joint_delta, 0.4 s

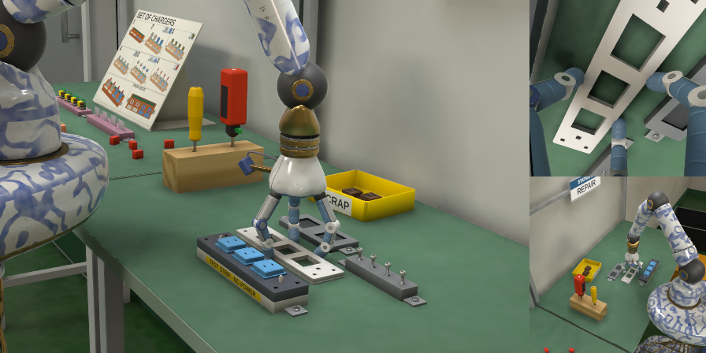R joints 52 44 -3 112 5 25 -33, 311 -339 15, 0 1 -100, 91 -42 0, 68, tips 0 -46 147, 34 22 146, -34 22 146. Torso joints 589. Base. Camera -674 -937 467, 80 53 -28, 56 -83 3

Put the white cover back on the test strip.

R500487499502499512500484t500513498i492491498m509491498 B500500500
